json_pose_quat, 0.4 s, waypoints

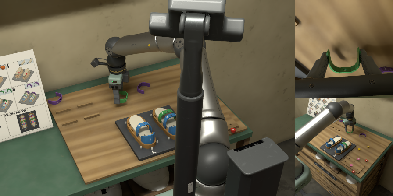R 677 23 49, -1 -1 -100, 84 -55 0, 60. Base. Camera -688 532 1141, 72 -33 -61, -43 -91 -1
{"arm": {"position": [0.677, 0.023, 0.049], "rotation": [0.003, 0.880, 0.475, -0.005], "gripper": 0.060}, "base": [0.000, 0.000, 0.000]}

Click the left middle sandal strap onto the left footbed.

{"arm": {"position": [0.668, 0.030, 0.050], "rotation": [0.002, 0.984, 0.179, -0.005], "gripper": 0.050}}
